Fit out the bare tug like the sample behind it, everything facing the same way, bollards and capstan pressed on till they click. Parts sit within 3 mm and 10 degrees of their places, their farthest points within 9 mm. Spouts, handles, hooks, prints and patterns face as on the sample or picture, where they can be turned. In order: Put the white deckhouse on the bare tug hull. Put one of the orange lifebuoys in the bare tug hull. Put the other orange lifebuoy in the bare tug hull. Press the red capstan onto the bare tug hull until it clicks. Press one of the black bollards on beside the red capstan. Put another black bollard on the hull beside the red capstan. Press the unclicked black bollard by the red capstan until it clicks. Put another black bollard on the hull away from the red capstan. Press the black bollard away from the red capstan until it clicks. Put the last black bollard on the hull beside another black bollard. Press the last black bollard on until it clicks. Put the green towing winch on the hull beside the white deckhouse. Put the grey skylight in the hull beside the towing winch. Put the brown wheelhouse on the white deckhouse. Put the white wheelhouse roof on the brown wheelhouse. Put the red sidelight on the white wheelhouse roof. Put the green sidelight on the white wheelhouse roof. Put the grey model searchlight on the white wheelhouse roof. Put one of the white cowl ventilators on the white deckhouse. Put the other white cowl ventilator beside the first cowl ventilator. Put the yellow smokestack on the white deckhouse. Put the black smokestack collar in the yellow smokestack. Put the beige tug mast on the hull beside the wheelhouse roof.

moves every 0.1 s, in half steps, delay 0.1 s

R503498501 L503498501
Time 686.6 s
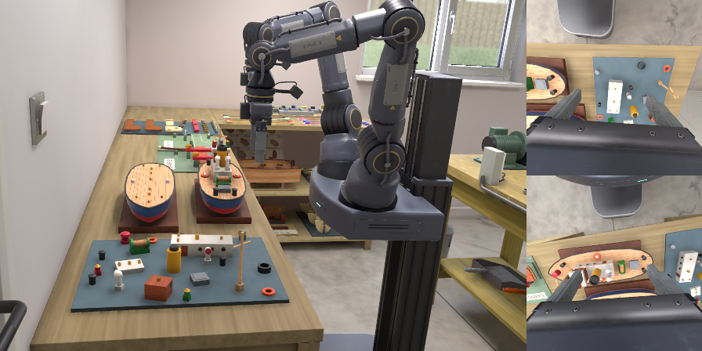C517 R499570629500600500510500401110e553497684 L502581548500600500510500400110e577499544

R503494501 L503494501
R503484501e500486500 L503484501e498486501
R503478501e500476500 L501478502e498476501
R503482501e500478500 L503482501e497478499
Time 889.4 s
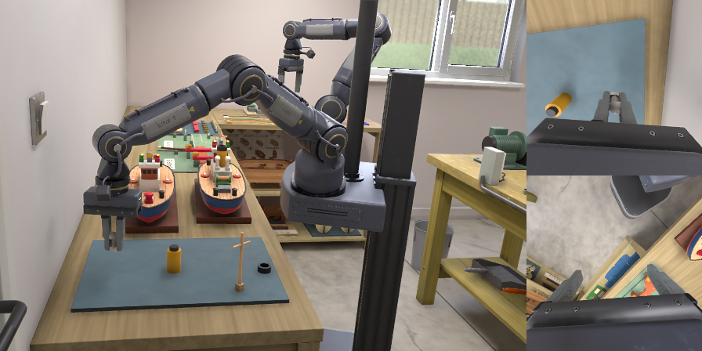C517 R534567748500600500442500419110e603503712 L426624507500600500400500500014e491534539

L470446593500462500500
L473448594500460500500
L477452593500460500500
L478454593500458500500
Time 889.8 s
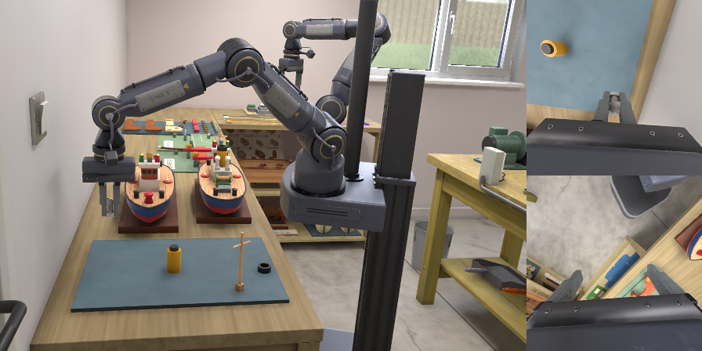C517 R534567748500600500442500419110e603503712 L419611529500600500405500470014e489524552

L481460588500460500500
L483462587502460499500
L485464588502460499500
L489466585500460500500
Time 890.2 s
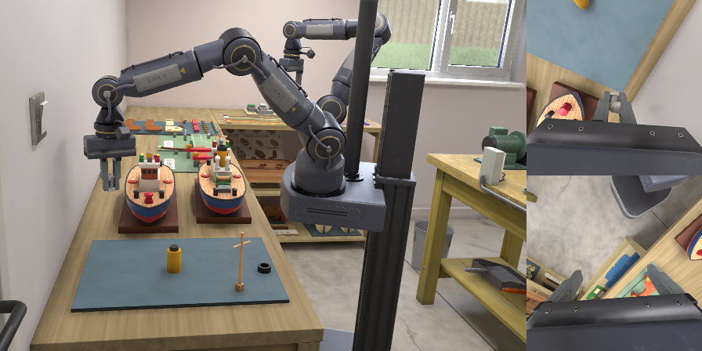C517 R534567748500600500442500419110e603503712 L415603547500600500417500444014e488519560

L492470588500458500500
L492472588500458500500
L493476586500460500500
L496478587500460500500
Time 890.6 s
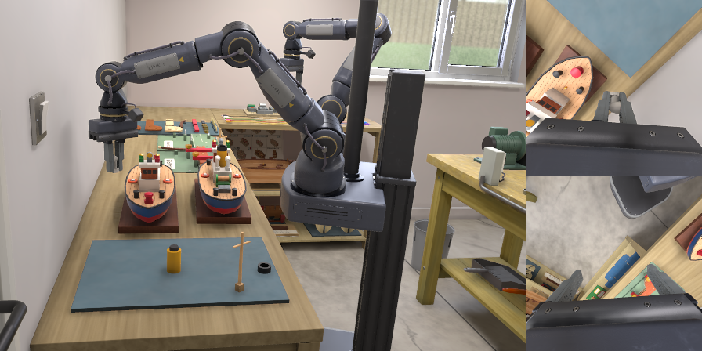C517 R534567748500600500442500419110e603503712 L413598563500600500434500425014e488517567

L499480590500460500500
L502482587500460500500
L504484589500460500500
L504484595503460501500
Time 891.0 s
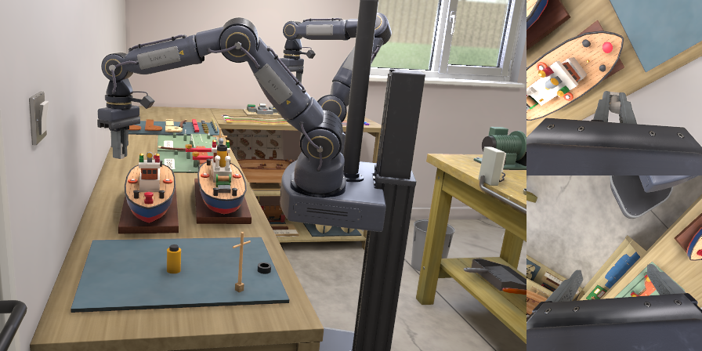C517 R534567749500600500442500419110e603503712 L413594584500600500461500408014e488514578

L507488596501460502500
L509490598500460500500
L514496605500458500500
L516502604502460499500
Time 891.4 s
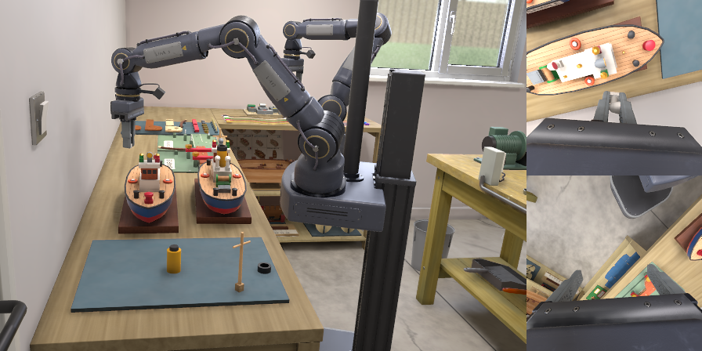C517 R534567749500600500442500419110e603503712 L414592602500600500485500401014e488513586

L521518607502462499500
L520534598500468500500
L518556578500478500500
L513568548500488500500
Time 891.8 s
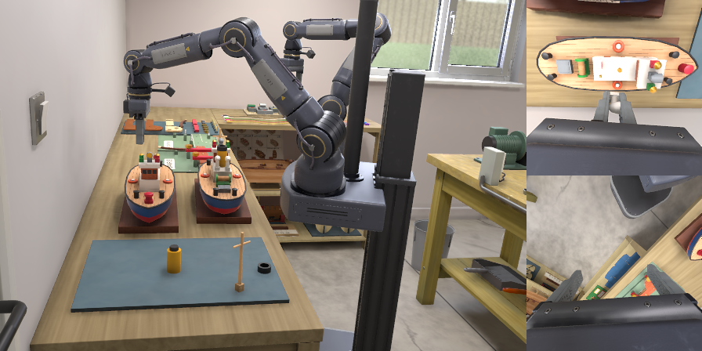C517 R534567749500600500442500419110e603503712 L417595623500600500512500401014e488514598

L507562521
L504546505
L501524497
hold
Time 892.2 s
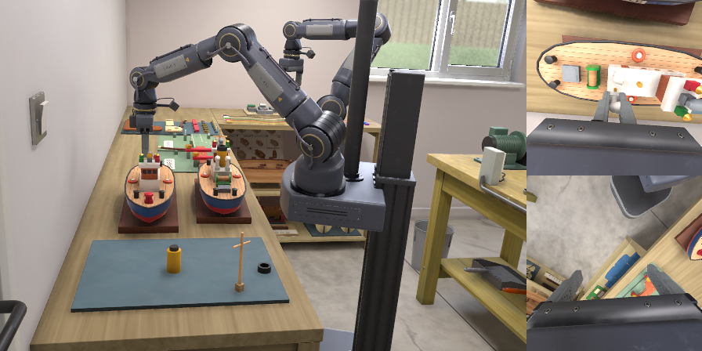C517 R534567749500600500442500419110e603503712 L419608630501600500517500401014e485518602

hold
hold
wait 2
L503498495
hold
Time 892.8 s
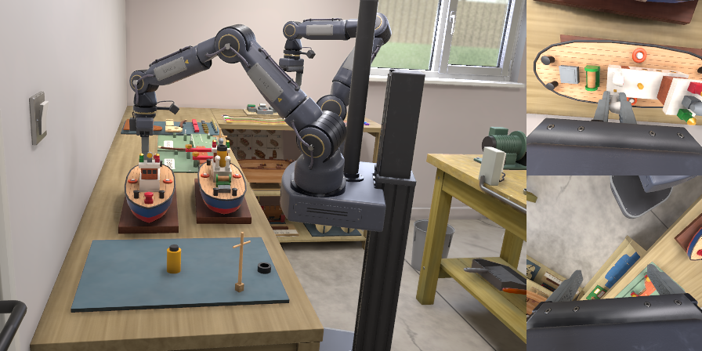C517 R534567749500600500442500419110e603503712 L419609630500600500517500401014e485518602

hold
hold
L502508499503500501500
L502516499
L501518497503500501500
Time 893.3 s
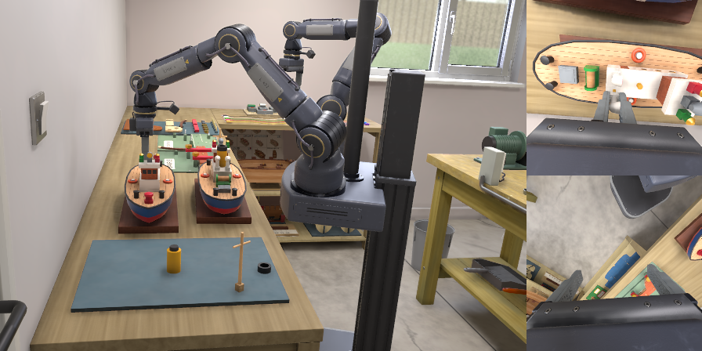C517 R534567749500600500442500419110e603503712 L419610629500600501517501401014e485518602

L501514497
L501510497
L501510497
L501510497
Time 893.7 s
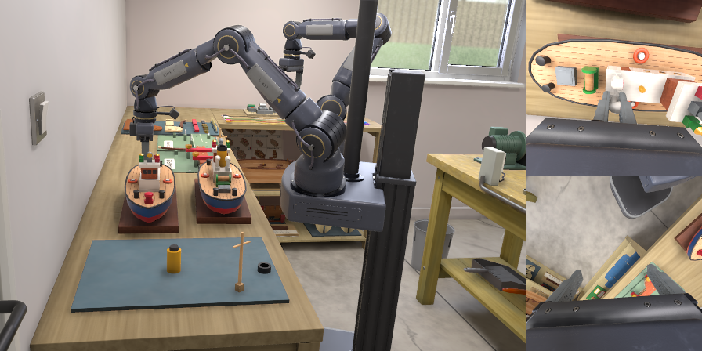C517 R534567749500600500442500419110e603503712 L419613629500600501517501401014e484519602

L501510497
L502508499
L502508499
hold
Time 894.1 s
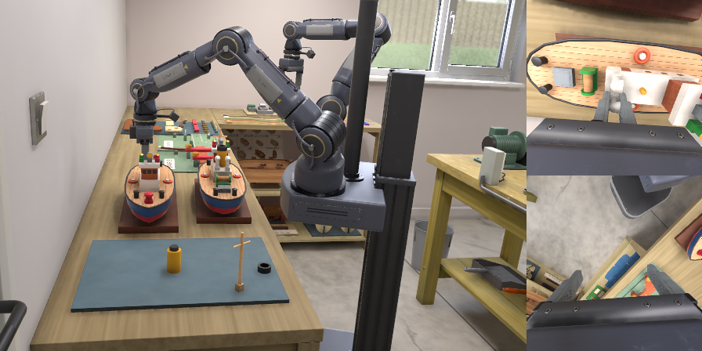C517 R534567749500600500442500419110e603503712 L419614629500600501517501401014e483519602

hold
L502502499
L502500499500500500512
hold
L502498499
